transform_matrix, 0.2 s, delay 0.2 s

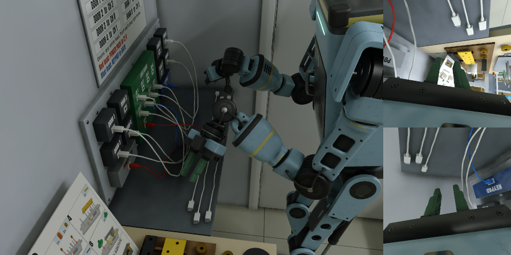R 438 -300 934, 44 -55 -70, 78 62 1, 27. L 433 247 927, 42 57 -70, -80 60 0, 27. Base. Camera 265 961 1630, 17 -79 -59, -98 -17 -5
right matrix: -0.433 0.785 0.443 0.438 0.555 0.620 -0.555 -0.300 -0.710 0.006 -0.704 0.934; gripper: 0.027
left matrix: -0.421 -0.804 0.421 0.433 -0.564 0.595 0.573 0.247 -0.711 0.004 -0.704 0.927; gripper: 0.027
base: 0.000 0.000 0.000

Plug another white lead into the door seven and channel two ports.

right matrix: -0.274 0.922 0.275 0.428 0.648 0.388 -0.655 -0.370 -0.711 -0.001 -0.703 0.882
left matrix: -0.269 -0.925 0.270 0.431 -0.651 0.381 0.657 0.246 -0.710 0.001 -0.704 0.876
